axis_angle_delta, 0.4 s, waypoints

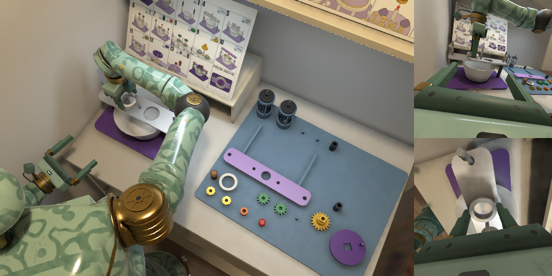R 538 -237 970, -1 0 -100, 68 -73 -1, 59. L 391 -64 979, 48 -88 4, -88 -48 -1, 110. Base. Camera -190 -333 2025, 43 -9 -90, -29 -96 -4

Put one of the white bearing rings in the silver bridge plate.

right position: 0.0 0.1 -1.3; rotation: -0.71 -0.59 0.39 0.8; gripper: 4.9
left position: 0.0 0.0 0.0; rotation: 0.97 0.24 -0.05 0.6
base: 0.0 0.0 0.1
